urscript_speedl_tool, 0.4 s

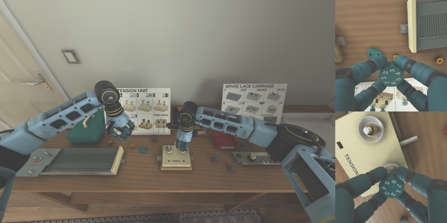R 80 501 327, 0 100 0, 36 0 93, 9, tips 19 -12 130, 19 13 131, -19 15 131, -19 -13 131. L -200 414 324, 1 100 0, -99 1 12, 9, tips 19 13 131, 19 -13 131, -19 -13 131, -19 15 131. Base. Head 0 40. Camera 597, 0 65 76, 100 0 0

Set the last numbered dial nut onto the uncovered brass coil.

speedl(in_tool([0.001, 0.001, 0.000, -0.02, 0.00, 2.07]), a=5) # right
rq_move(255) # right
set_thumb([0.000, 0.000, 0.000]) # right
set_index([0.000, 0.000, 0.000]) # right
set_middle([0.000, 0.000, 0.000]) # right
set_ring([0.000, 0.000, 0.000]) # right
speedl(in_tool([0.000, 0.001, 0.000, 0.00, 0.00, 0.00]), a=5) # left
rq_move(255) # left
set_thumb([0.000, 0.000, 0.000]) # left
set_index([0.000, 0.000, 0.000]) # left
set_middle([0.000, 0.000, 0.000]) # left
set_ring([0.000, 0.000, 0.000]) # left
set_base([0.000, 0.000, 0.000])
set_head([0.00, 0.00])
